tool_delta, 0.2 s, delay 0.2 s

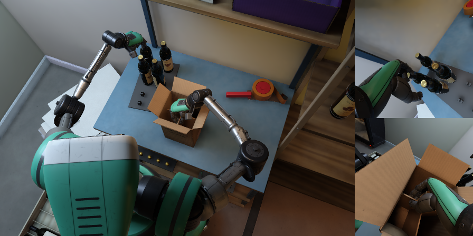R -92 1255 525, -2 96 -26, -93 8 36, 0, tips 15 39 124, 24 53 125, 6 53 126, -10 43 56, -22 42 51. L -278 1157 850, -9 99 7, -67 -1 -74, 36, tips 15 -12 124, 15 -82 125, 6 -44 75, -10 -41 66, -22 -39 60. Base. Camera 1448, -7 92 39, 100 8 0

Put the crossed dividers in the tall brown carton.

R489503538505499501500t500510497i499496498m500494497r500500500l500500500 L500499504500500500499t500501500i500500500m500500500r500500501l500500500 B500500500
